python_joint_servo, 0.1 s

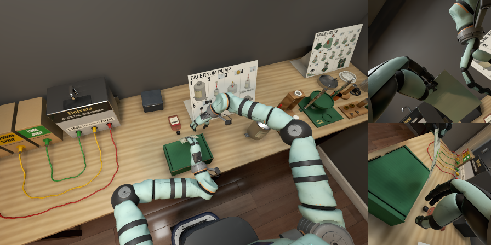R joints 104 41 -114 62 -35 60 89, 579 -96 1023, 0 0 -100, 8 100 0, 35, tips 13 16 104, 18 64 105, 4 63 105. L joints 78 28 -84 117 27 -135 145, 497 -9 1103, 87 1 -49, -49 0 -87, 0, tips 12 -37 102, 18 -43 104, 1 -44 104. Torso joints 290. Base. Camera 211 150 1797, 47 -20 -86, -32 -95 5
right.servo_j([1.815, 0.717, -1.986, 1.074, -0.607, 1.055, 1.547])
right.gripper.move(0.035)
right.move_thumb(0.013, 0.016, 0.104)
right.move_index(0.018, 0.064, 0.105)
right.move_middle(0.004, 0.063, 0.105)
left.servo_j([1.360, 0.494, -1.465, 2.034, 0.465, -2.347, 2.532])
left.gripper.move(0.000)
left.move_thumb(0.012, -0.037, 0.102)
left.move_index(0.018, -0.043, 0.104)
left.move_middle(0.001, -0.044, 0.104)
torso.move(0.290)
base.move(0.000, 0.000, 0.000)

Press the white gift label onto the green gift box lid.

right.servo_j([1.788, 0.674, -1.982, 0.984, -0.609, 1.108, 1.510])
right.gripper.move(0.036)
right.move_thumb(0.012, 0.015, 0.104)
left.servo_j([1.378, 0.499, -1.484, 1.998, 0.462, -2.298, 2.536])
left.move_thumb(0.015, -0.060, 0.089)
left.move_index(0.015, -0.019, 0.089)
left.move_middle(0.004, -0.034, 0.098)
base.move(-0.022, 0.000, -0.002)
